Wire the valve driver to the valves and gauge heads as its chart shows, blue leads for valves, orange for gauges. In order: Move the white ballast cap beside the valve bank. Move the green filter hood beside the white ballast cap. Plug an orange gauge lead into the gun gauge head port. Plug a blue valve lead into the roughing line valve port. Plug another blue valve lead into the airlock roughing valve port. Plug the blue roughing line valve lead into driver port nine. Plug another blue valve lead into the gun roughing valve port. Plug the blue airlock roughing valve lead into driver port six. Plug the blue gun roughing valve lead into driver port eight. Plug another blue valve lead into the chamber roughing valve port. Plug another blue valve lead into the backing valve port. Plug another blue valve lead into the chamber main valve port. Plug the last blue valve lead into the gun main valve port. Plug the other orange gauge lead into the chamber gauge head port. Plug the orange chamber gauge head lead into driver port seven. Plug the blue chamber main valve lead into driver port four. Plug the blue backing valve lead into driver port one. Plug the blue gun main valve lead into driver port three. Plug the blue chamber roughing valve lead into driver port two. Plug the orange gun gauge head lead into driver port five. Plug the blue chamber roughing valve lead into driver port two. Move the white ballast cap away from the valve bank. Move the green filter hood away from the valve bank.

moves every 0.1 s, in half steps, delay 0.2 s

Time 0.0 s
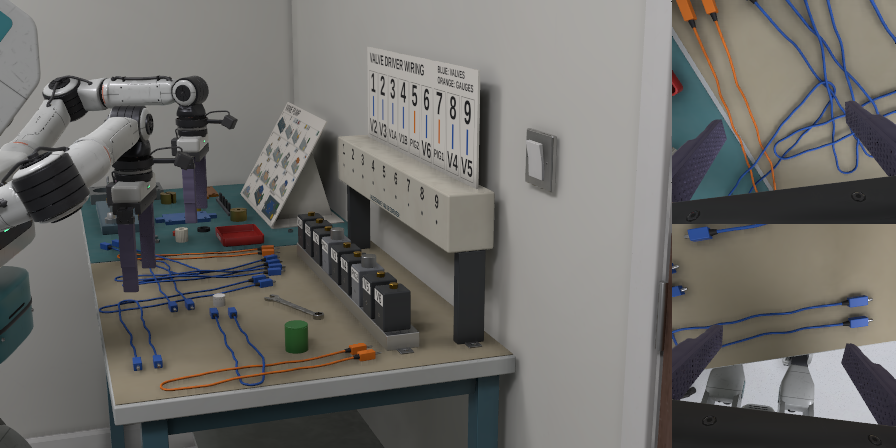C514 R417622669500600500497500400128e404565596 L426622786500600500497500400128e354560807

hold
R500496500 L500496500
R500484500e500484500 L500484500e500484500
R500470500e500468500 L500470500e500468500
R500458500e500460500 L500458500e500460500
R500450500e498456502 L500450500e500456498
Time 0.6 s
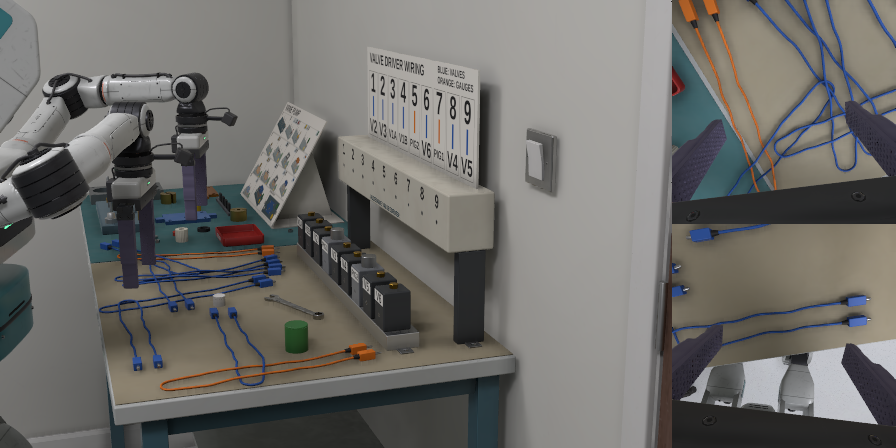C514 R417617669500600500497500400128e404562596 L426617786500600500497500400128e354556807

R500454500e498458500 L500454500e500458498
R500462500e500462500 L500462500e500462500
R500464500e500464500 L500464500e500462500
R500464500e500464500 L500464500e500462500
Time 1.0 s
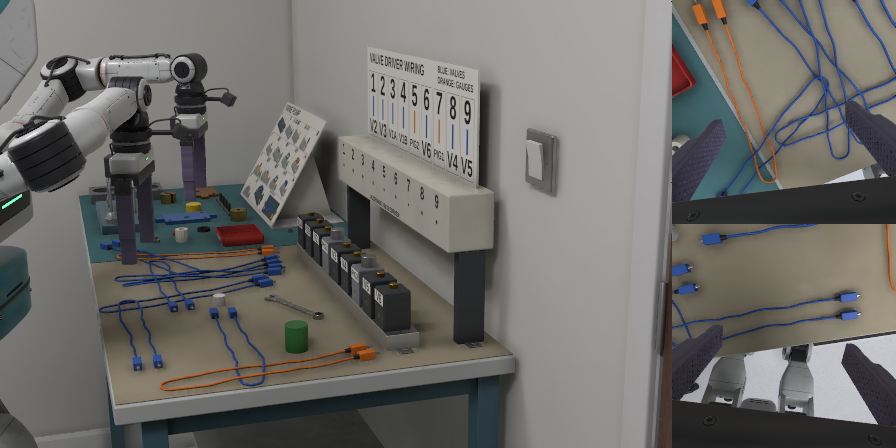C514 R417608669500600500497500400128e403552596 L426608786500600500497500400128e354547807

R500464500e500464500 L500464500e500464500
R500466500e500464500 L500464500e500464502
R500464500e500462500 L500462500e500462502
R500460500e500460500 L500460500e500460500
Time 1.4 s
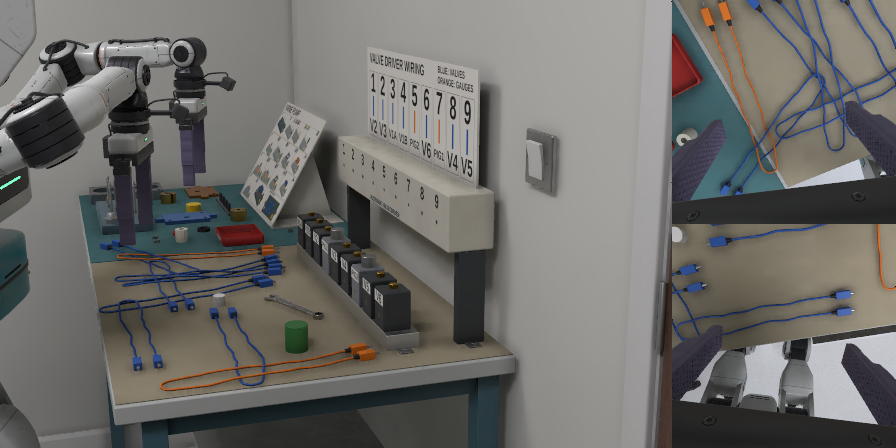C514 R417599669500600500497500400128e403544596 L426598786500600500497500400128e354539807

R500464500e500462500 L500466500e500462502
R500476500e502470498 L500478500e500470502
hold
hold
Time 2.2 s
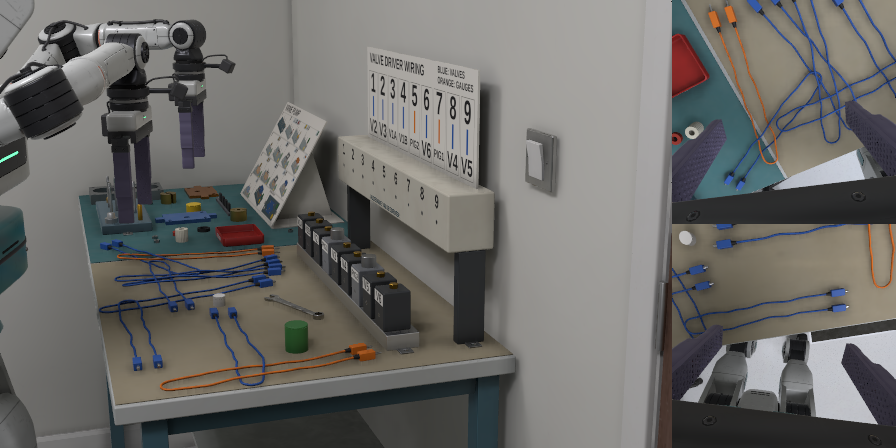C514 R417592669500600500497500400128e404536596 L426592786500600500497500400128e354531807

R498500502
R494502506502504502500
R489502513506508506500
R483504519509514507500e498496498
R478504528511518509500e498494498
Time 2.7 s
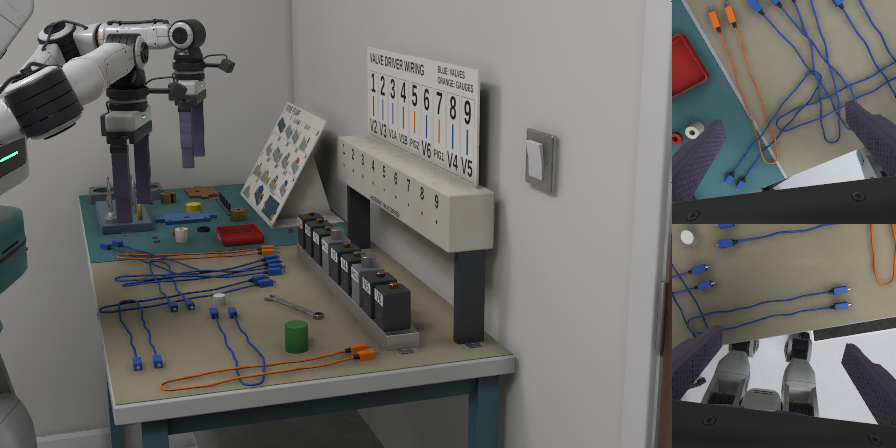C514 R416593670498600502494502400128e404537596 L426592786500600500497500400128e354531807

R470504534513522513500e498496498
R464504538515526515500e498498498
R459502543515530519500e498498498
R455498549516536525500e500498498
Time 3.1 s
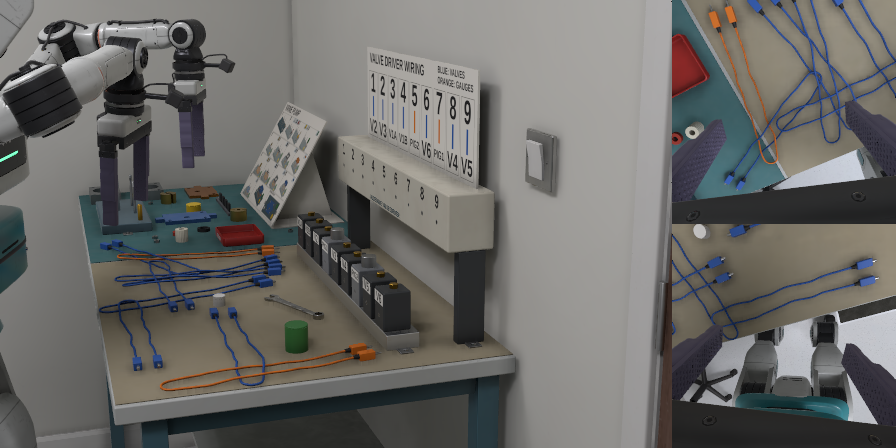C514 R409594679489598514473511404128e403535596 L426592786500600500497500400128e354531807

R451494553518540529500e500500498
R448492558518544533500e498500494
R446484562517550539500e498498496
R448476564515554545500e498498496
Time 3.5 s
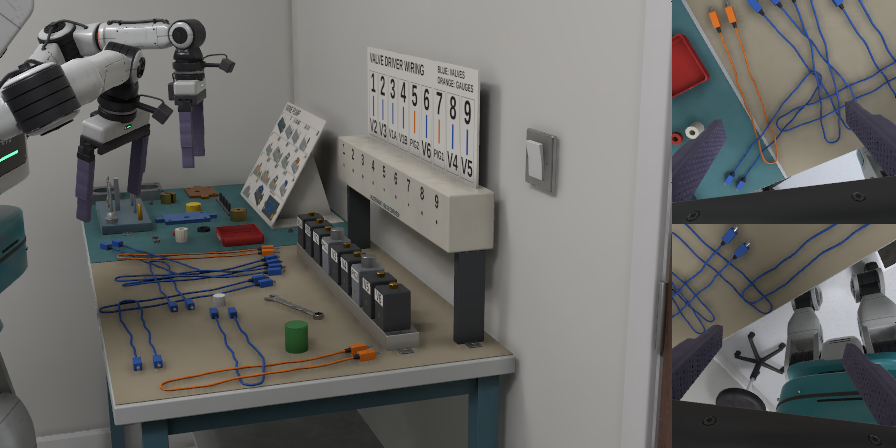C514 R399593690477592530445513417128e403535595 L426592786500600500497500400128e354530807

R450472565511558549500e498498496
R456464567510562555500e498498494
R462458567508566562500e498498494
R472454566506568568500e497500492
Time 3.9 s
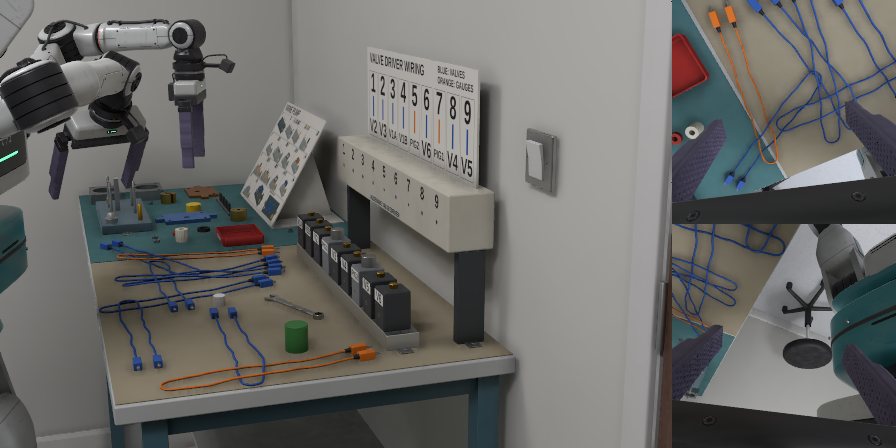C514 R388587705463577552413492451128e402534595 L426592786500600500497500400128e354530807

R486450565503570574500e498500494
R500448562501570578500e498500494
R516450557499572582500
R531454550498572588500
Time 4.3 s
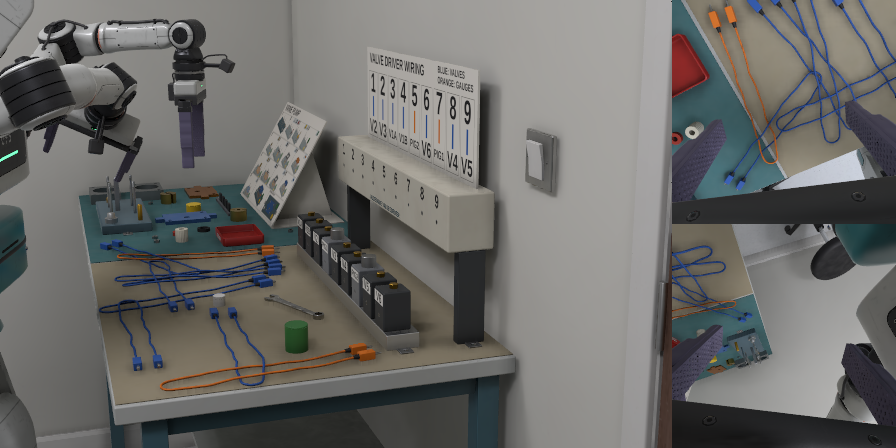C514 R385576719461553575418443498128e402533594 L426592786500600500497500400128e354530807

R547458545498572592500
R563464538500574594500
R578464531502576596500
R592460522508578598500
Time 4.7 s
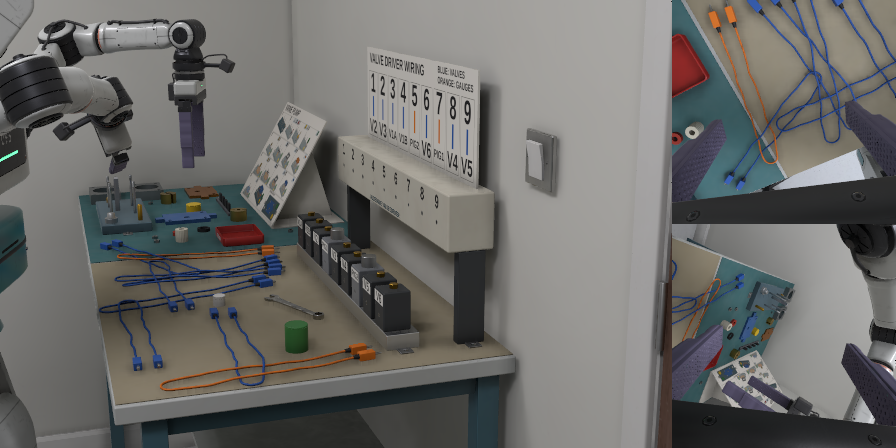C514 R398566730484530594496404529128e401532593 L426592786500600500497500400128e354530807

R599456511514576595500
R598454500518574587500
R593458486519572579500e490480505
R582470472519568575500e488478505
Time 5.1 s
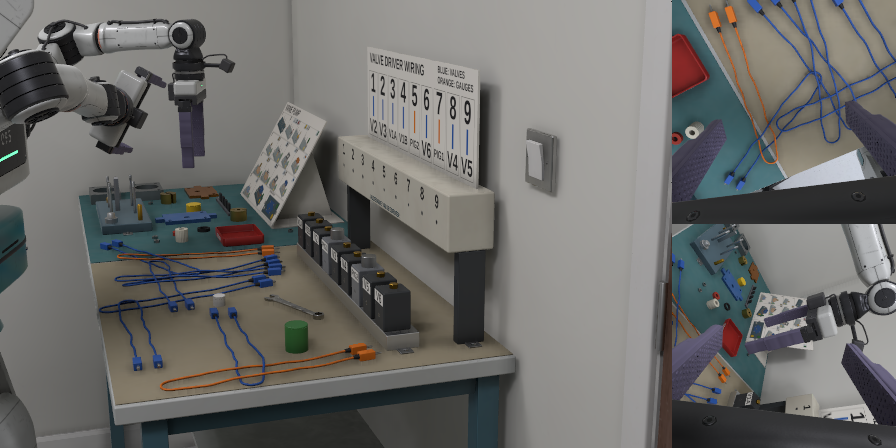C514 R417557732519520596564423504128e400529593 L426592786500600500497500400128e354530807

R570486461517566571500e490482505
R557504450514564567500e492482507
R540520441512562561500e492482507
R526530434508558558500e490482505
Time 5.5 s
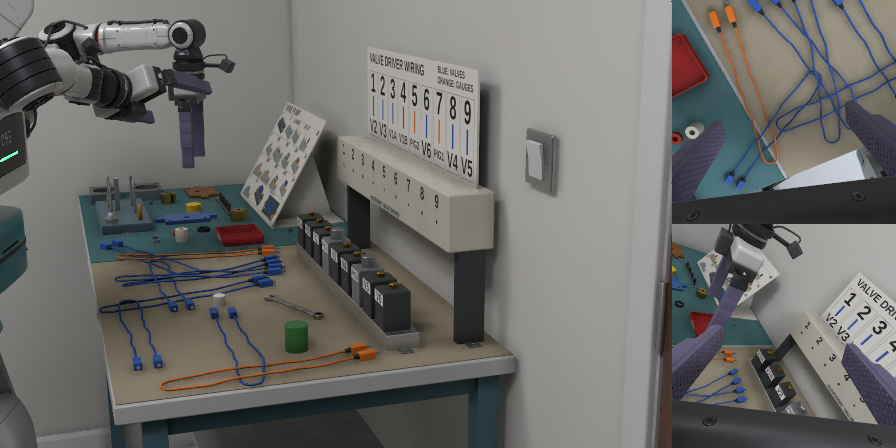C514 R433554721555530578583476450128e397525594 L426592786500600500497500400128e354530807

R511538429503556552500e490482505
R497540426501554548500e490484507
R485542425499550542500e490486507
R477540425495546538500e492486505
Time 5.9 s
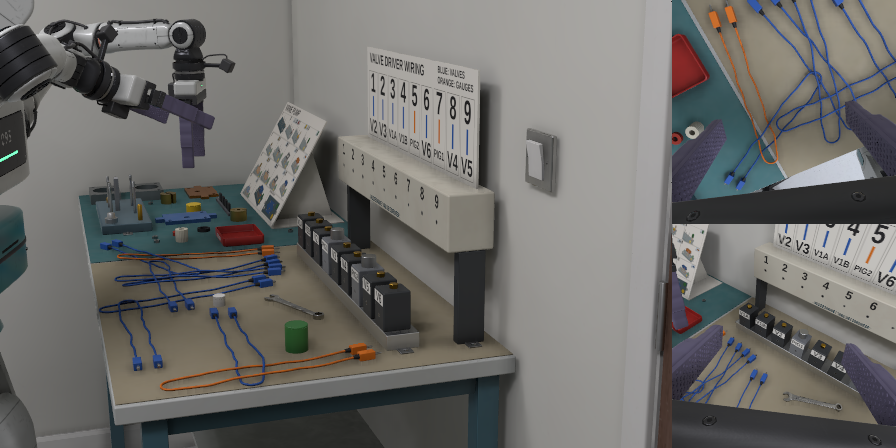C514 R434563705567552553558508419128e395522595 L426592786500600500497500400128e354530807

R471536430492542533500e492486507
R470530434492538529500e492486507
R468526438492534525500e494488504
R468520444491530519500e494490504
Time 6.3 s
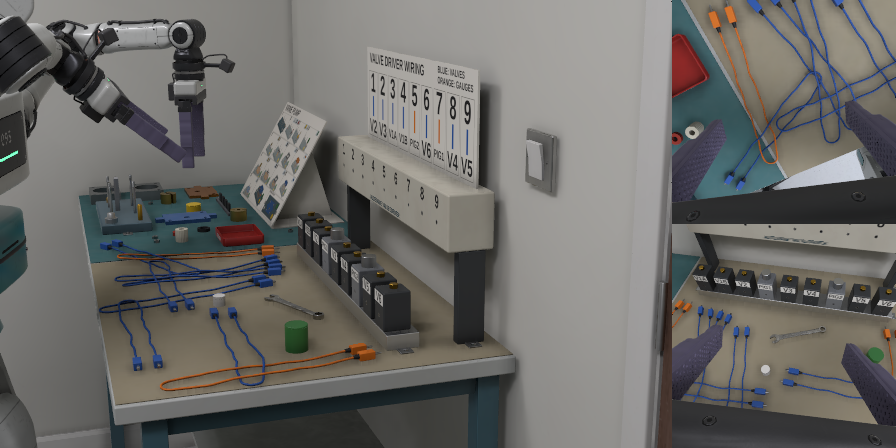C514 R428570689565570529526514405128e394519596 L426592786500600500497500400128e354530807

R469516452491524515500e496494504
R473512460493520513500
R480508467493516511500
R484504475495512508500
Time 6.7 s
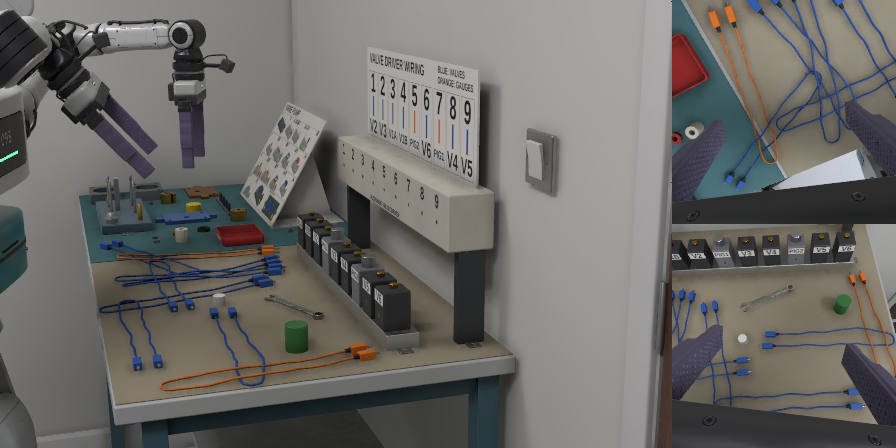C514 R421573680561578515509512401128e392517596 L426592786500600500497500400128e354530807

R491502487
R498502494498502502500
hold
hold
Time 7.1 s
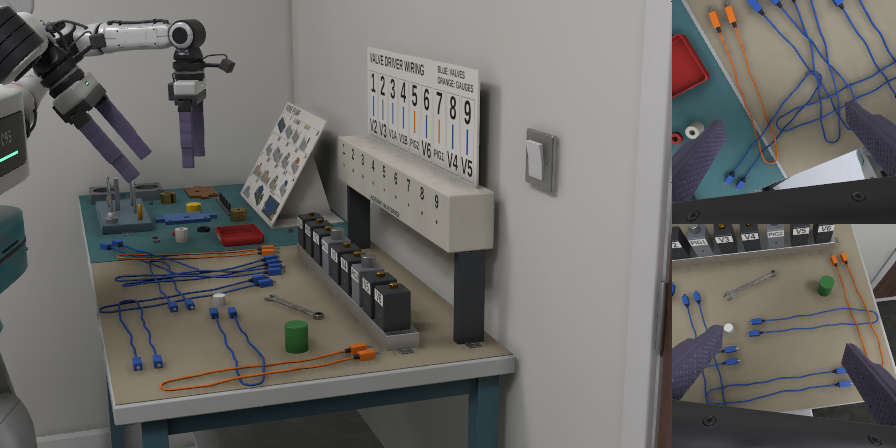C514 R419574676559580509503509400128e392517596 L426592786500600500497500400128e354530807

hold
B505500506
B517500519
L502502502 B533501536
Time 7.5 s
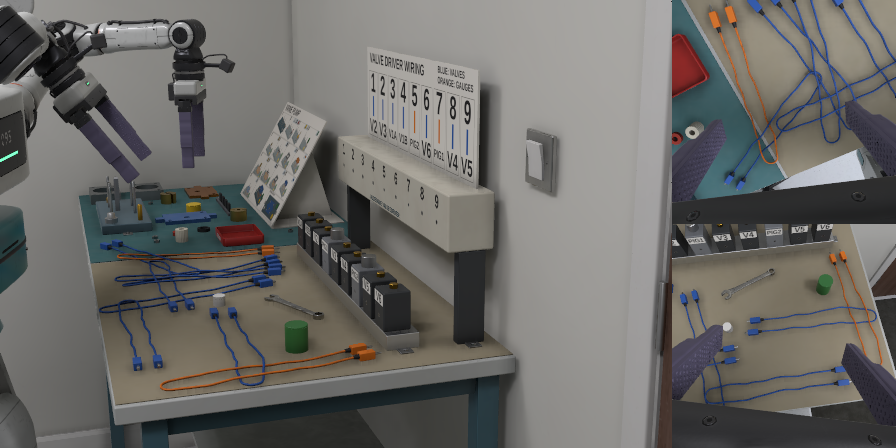C514 R420574677559580510504509400128e393517597 L426592787500600500498500400128e354530808

R506502504500500500500 B545502550
B550503556
L498500502 B549502554
B540502545
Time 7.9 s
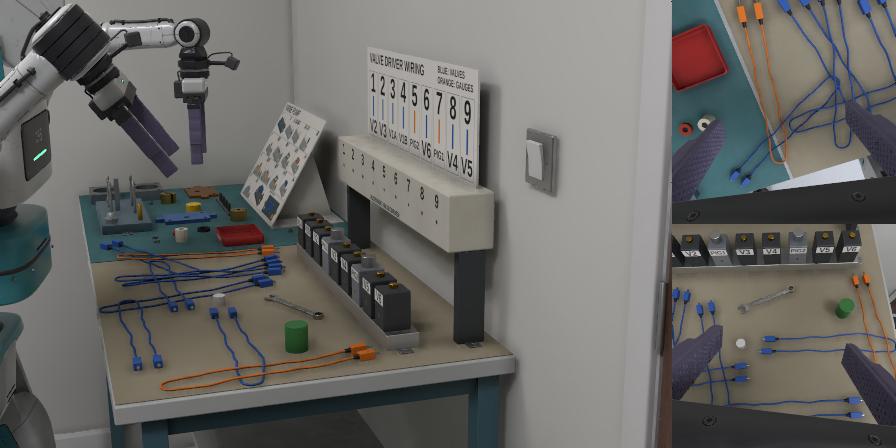C514 R437574691557580517517509402128e422516608 L429592800500600500512500401128e354531811

B526501530
L498498498 B510500512
R494498496 L498496496
R496498494
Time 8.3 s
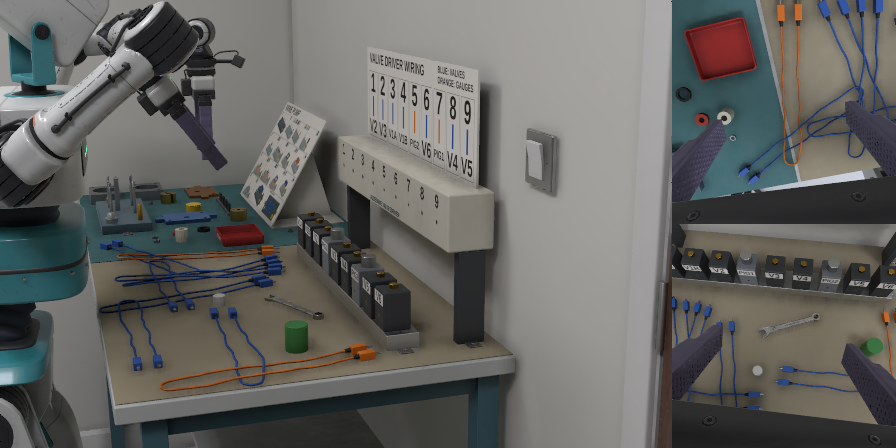C514 R449574703555581523527509404128e441516618 L429593811500600500521500402128e354531814

hold
hold
hold
L500500500
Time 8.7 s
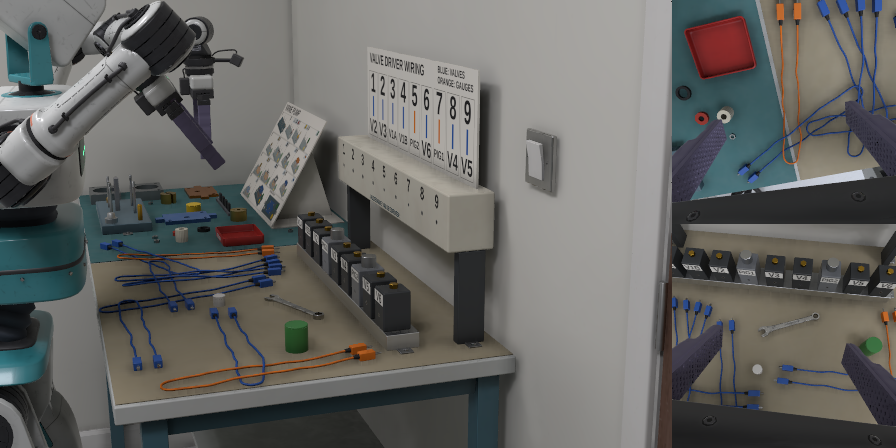C514 R448574702555580523527509404128e440516617 L429592810500600500521500402128e354530813

hold
hold
R499524508498496502460
R495552516496490506460
R496578524493484509460
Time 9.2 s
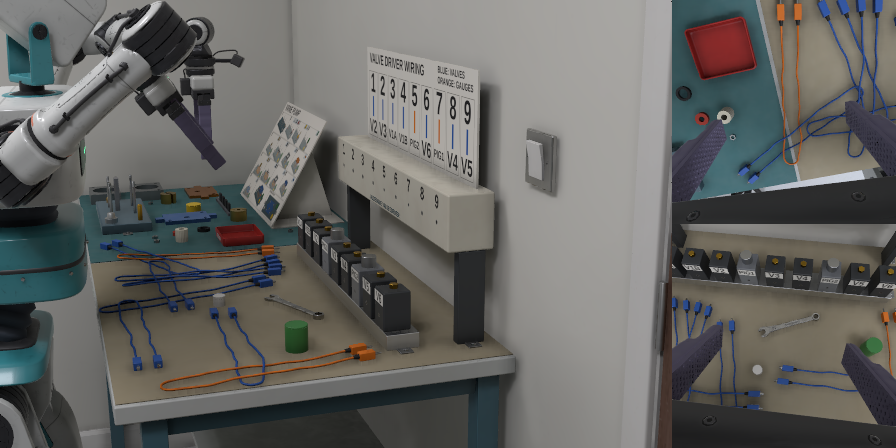C514 R448576702554581523528509404128e441517618 L429592810500600500521500402128e354530813

R494596530491480511500
R490604533491480513500e530548536
R490606533491478511460e526548536
R492604531491478511460
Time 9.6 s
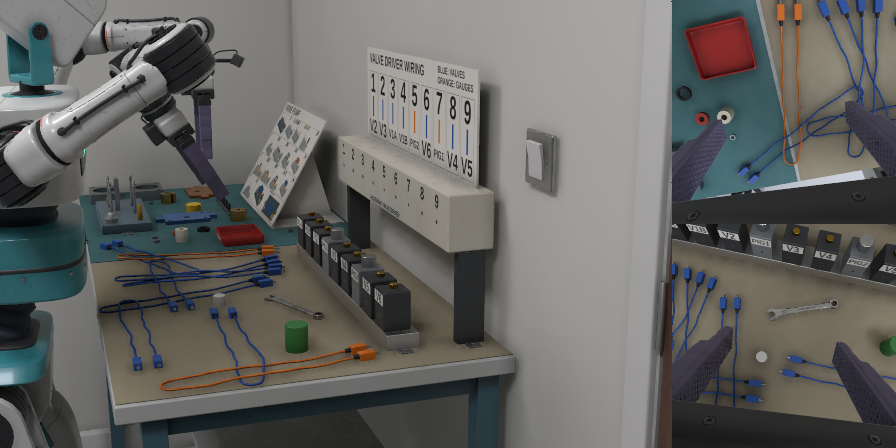C514 R446599710543587524542505409078e448527625 L429592810500600500521500402128e354530813

R492602531489480511474
R494604528489480509500
R496602526492482507500e513552539
R499592518496488502500
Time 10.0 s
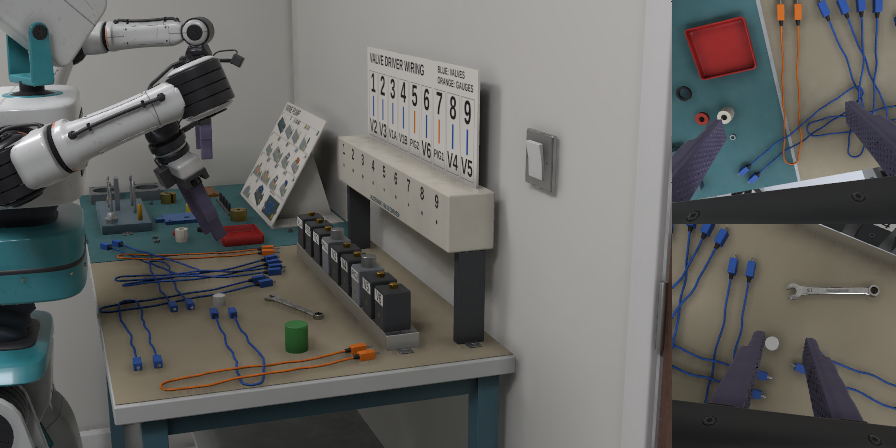C514 R445620716533592522554501416042e453540635 L429592810500600500521500402128e354530813

R503576510498494500500
R502552504
R502530502
R500512500
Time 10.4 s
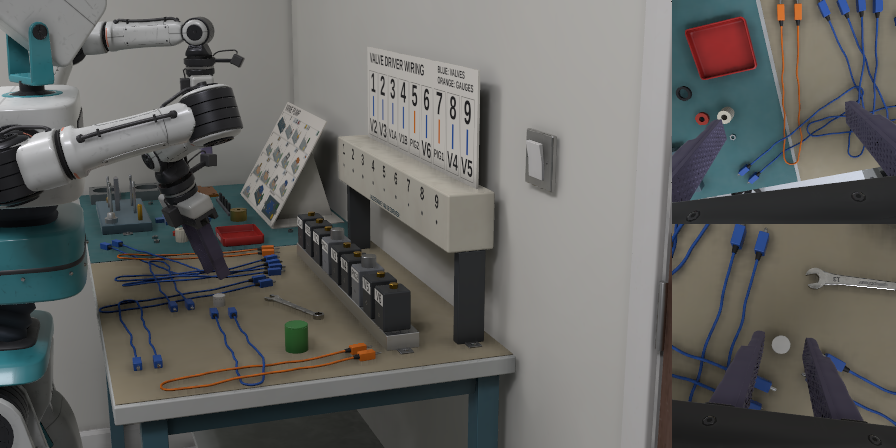C514 R445637718531593522559500419042e455549640 L429592810500600500521500402128e354530813

R500504500
hold
hold
R500522500500500502500
R502542502
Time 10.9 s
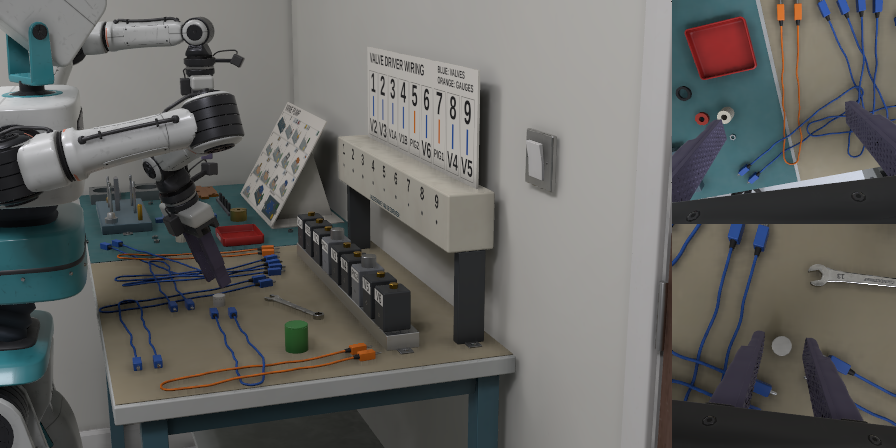C514 R445639719531593522559500419042e455550641 L429592810500600500521500402128e354530813

R502542502
R500532500500502500500
R498520500
R500508500
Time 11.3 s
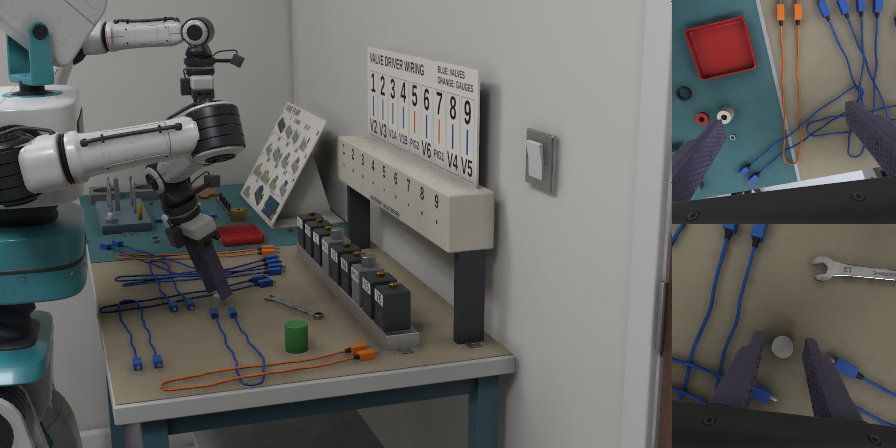C514 R445647719530593522558500419042e456556642 L429592810500600500521500402128e354530813

R500502500
hold
R500500500500500500477
hold
hold
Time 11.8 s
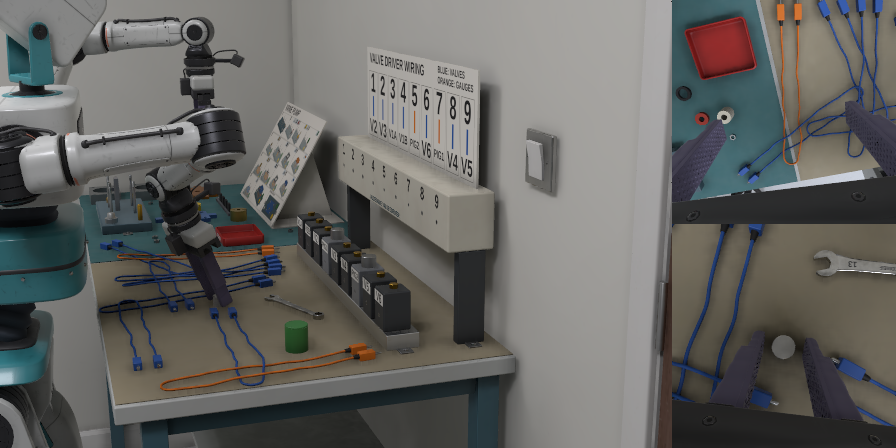C514 R445649719530593522558500419042e456557642 L429592810500600500521500402128e354530813

hold
hold
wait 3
R500476500e498480498
R502448500e497458488
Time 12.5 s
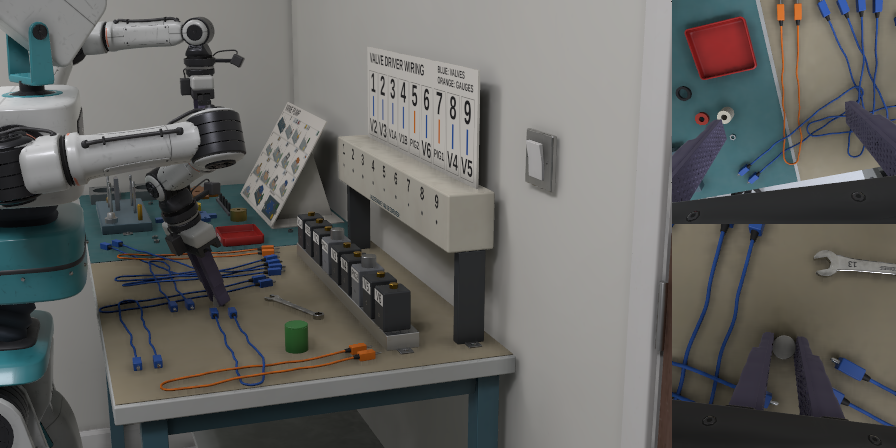C514 R445649719530593522558500419023e456557642 L429592810500600500521500402128e354530813

R508422493
R515410481
R537434455
R560468432
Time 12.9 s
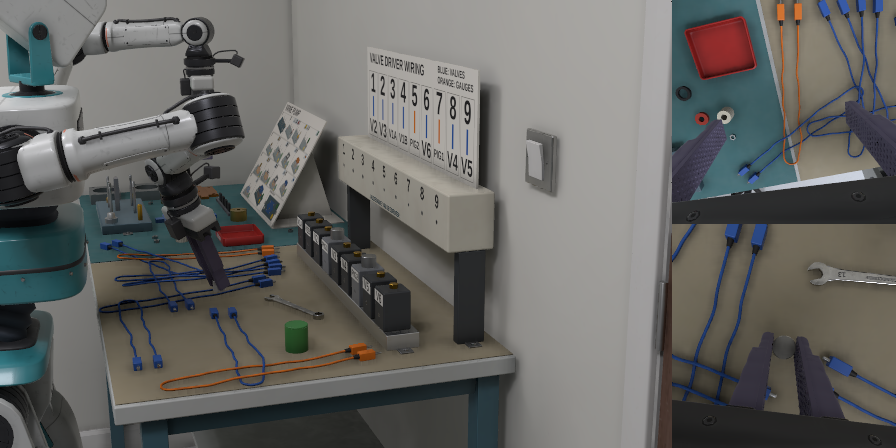C514 R447633717530593522558500419023e455546636 L429592810500600500521500402128e354530813

R571488419e499494396
R571498417e493500396
R571500417e486502405
R571498417
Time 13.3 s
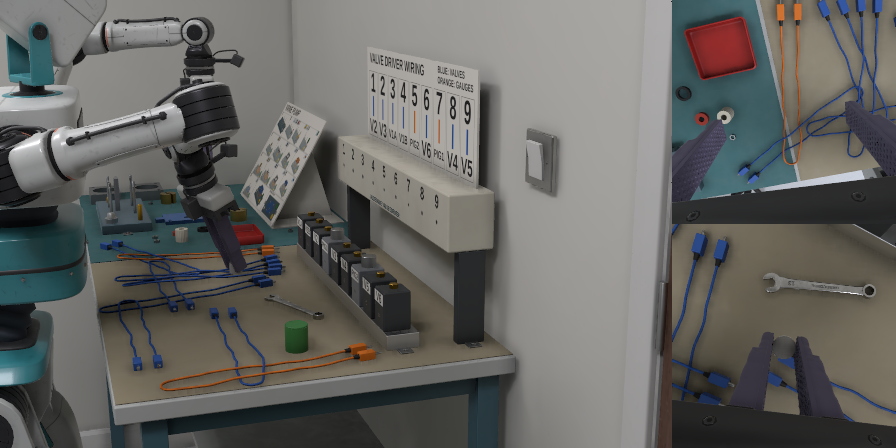C514 R461628700530593522558501419023e454545614 L429592810500600500521500402128e354530813

R571498417
R571500415
R573500417
R571500417e468510434
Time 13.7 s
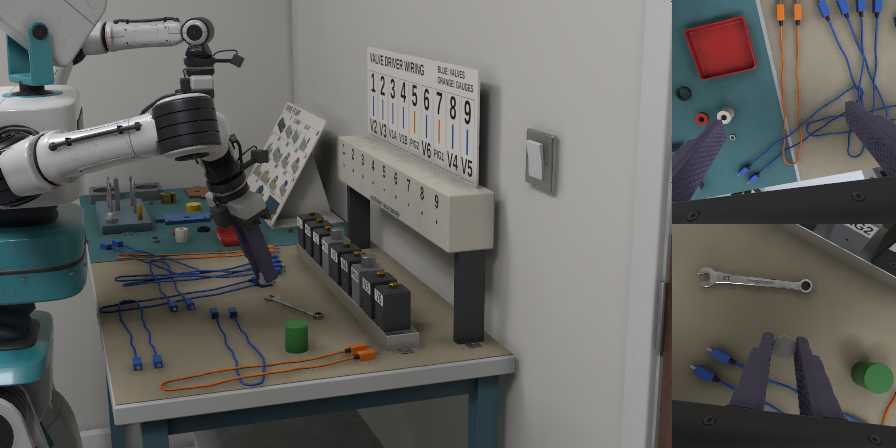C514 R475628683530593522558501419023e449547593 L429592810500600500521500402128e354531813

R571500417e468508444
R571498417e471512452
R571498417e473514458
R571498417e478514467
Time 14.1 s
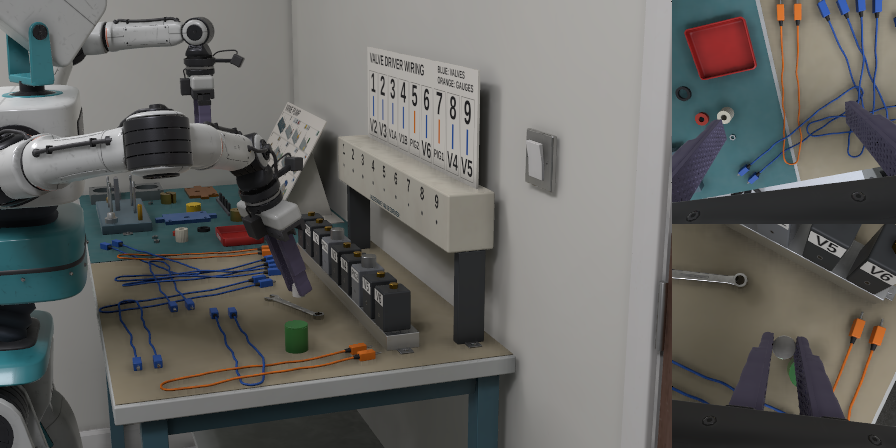C514 R490628664530593522558501419023e441550580 L429592810500600500521500402128e354530813

R573498419e482512475
R573500419e489510485
R573510427
R574524441
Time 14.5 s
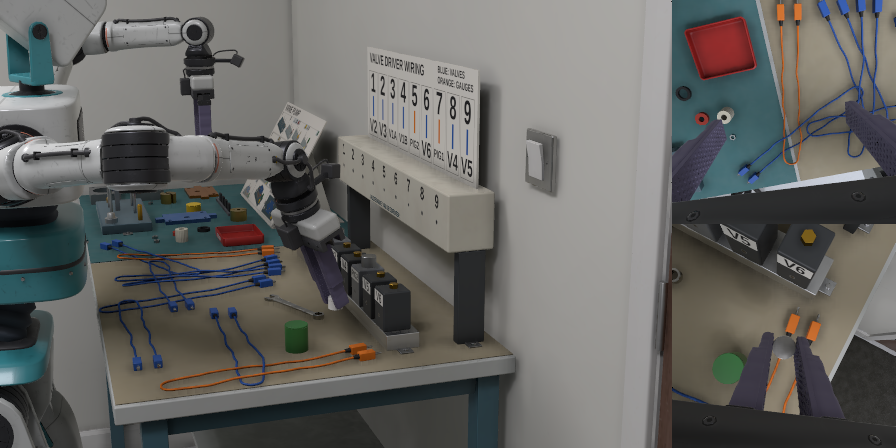C514 R508628643529593522558501419023e437553574 L429592810500600500521500402128e354530814

R569550477
R559574510
R540578521
R521564517
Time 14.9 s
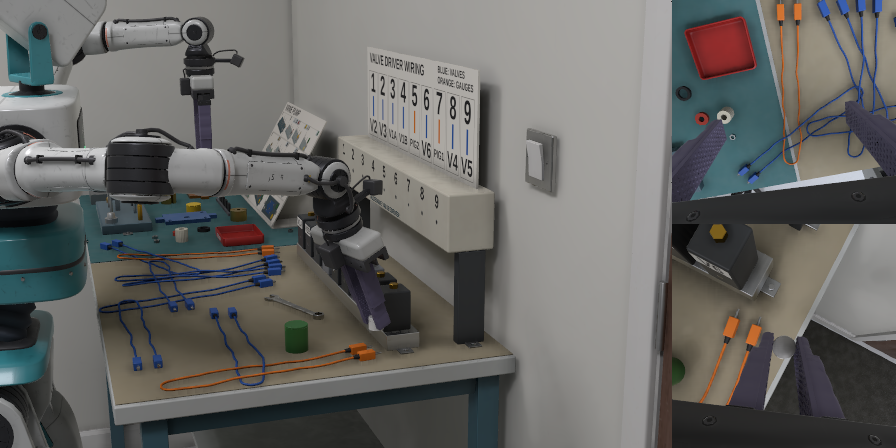C514 R523638637529593522558501419023e443559580 L429592810500600500521500402128e354530813

R509540509e511510517
R502520506500500498510e505500508
R500508502
hold
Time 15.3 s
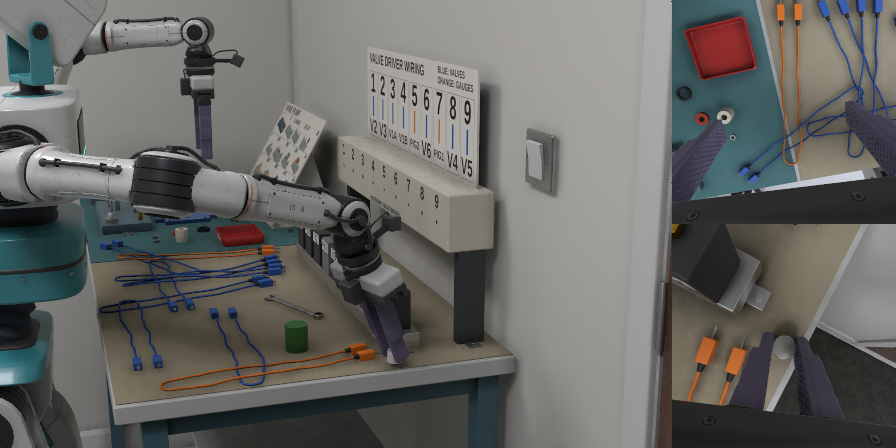C514 R526648639530593522558500419023e446563585 L429592810500600500521500402128e354530813

hold
hold
hold
R500496500
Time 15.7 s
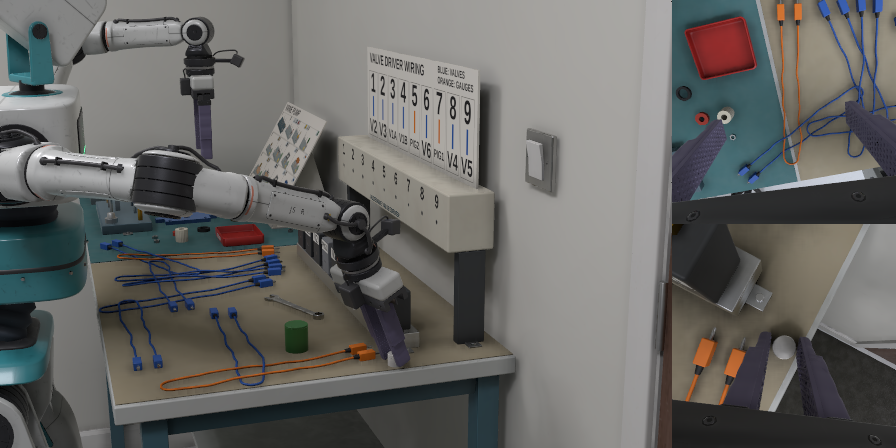C514 R526649639530593522558500419033e446563585 L429592810500600500521500402128e354530814

R498474500
R496448500
R488422503
R474412508500500500523
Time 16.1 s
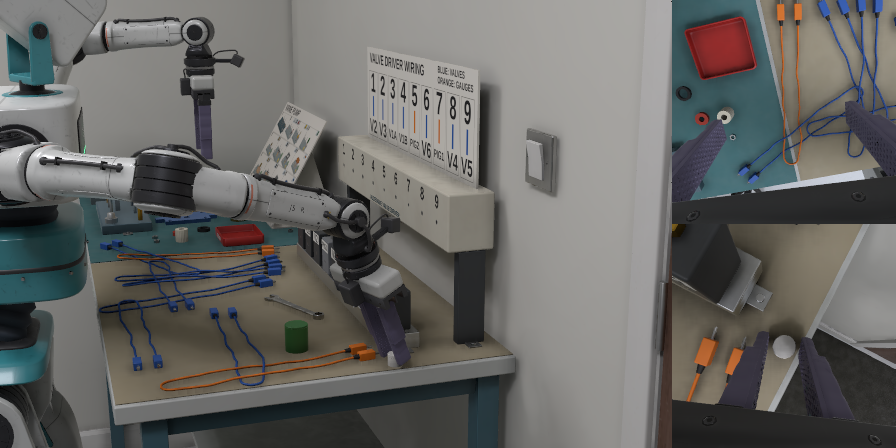C514 R526643639531593522558500419033e445560583 L429592810500600500521500402128e354530814

R447436522502502498500e472466468
R418470535504504496500e467478462
R405488542504506496500e470486466
R403492545504506496500e474490472
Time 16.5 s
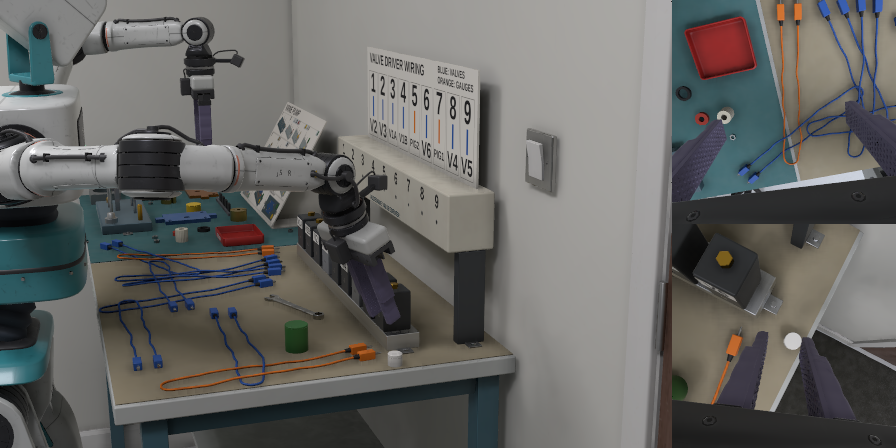C514 R514629644533592522557500418056e439554576 L429592810500600500521500402128e354530813

R401494547506506496500e481494481
R405498544506504496500
R420510537504504496500
R440522530502504498500
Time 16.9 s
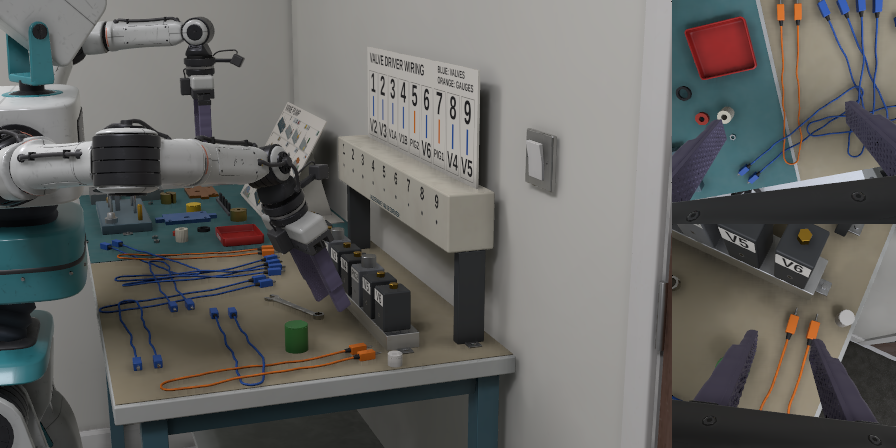C514 R493627654539589524553500415056e434552572 L429592810500600500521500402128e354530813

R467526518
R490524507
R500516500
hold
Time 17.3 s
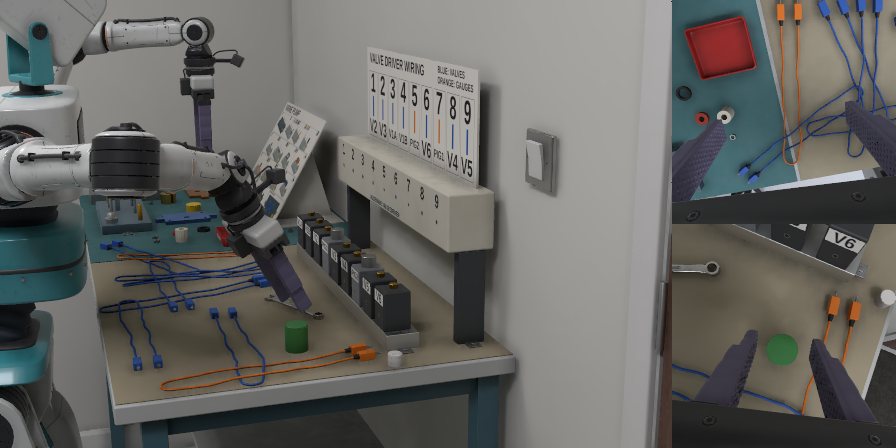C514 R485632658540588524551500414056e436554573 L429592810500600500521500402128e354530813

hold
hold
R502510500
R502522500
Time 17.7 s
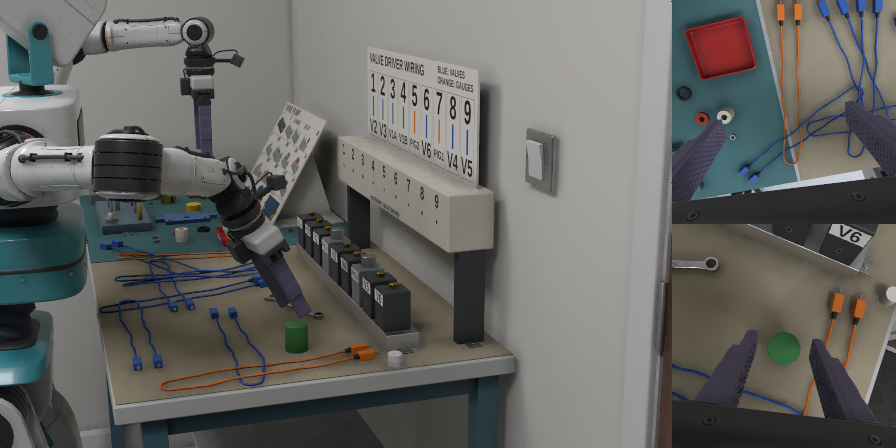C514 R485633658540589524551500414056e436554573 L429592810500600500521500402128e354530813

R502534500
R502540498502500498500
R502542498e504510504
R500538500e509506509
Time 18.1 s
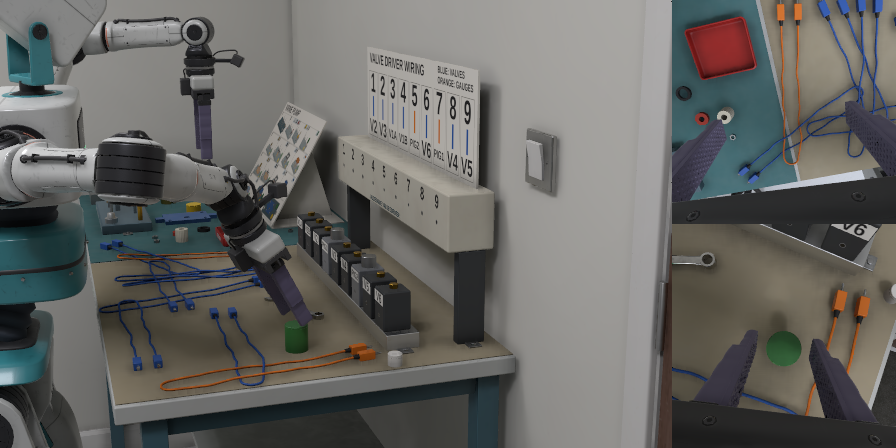C514 R485639658540588524551500414056e437558573 L429592810500600500521500402128e354530813

R502522502e507512508
R500510500e502510504
R500504498
hold
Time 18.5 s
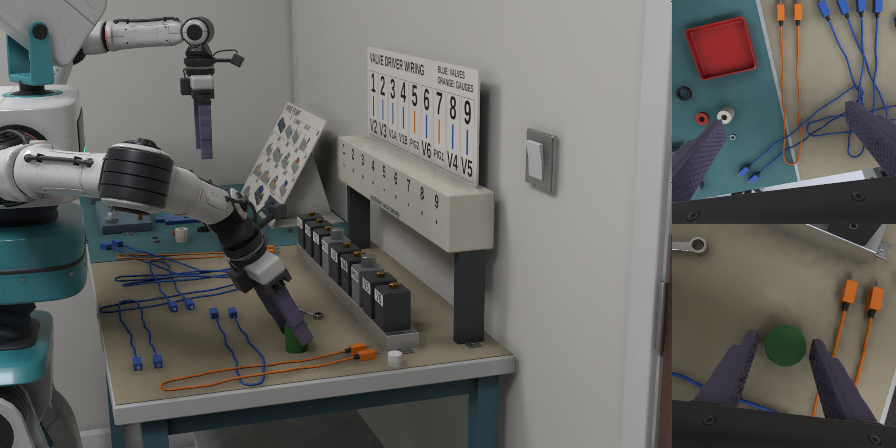C514 R485645658541588524551500414056e438559574 L429592810500600500521500402128e354530813

hold
R500500500500500500478
hold
hold
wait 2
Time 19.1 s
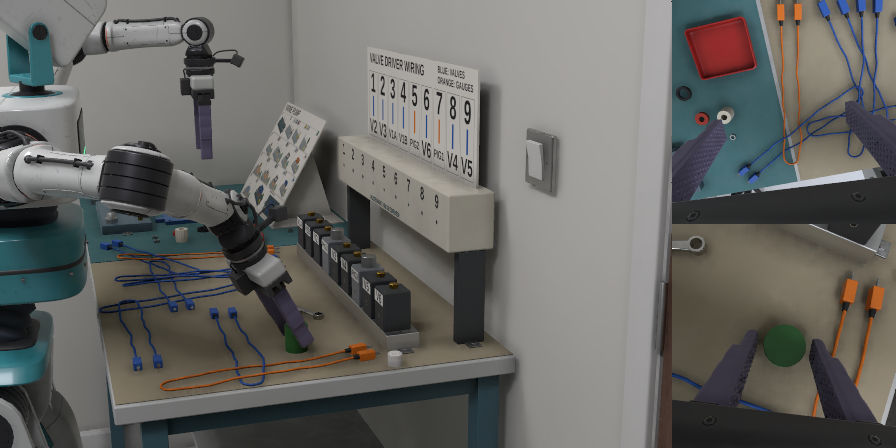C514 R485646658541588525551500414055e438559574 L429592810500600500521500402128e354530813

hold
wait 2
R500476500
R508454495
R535452480
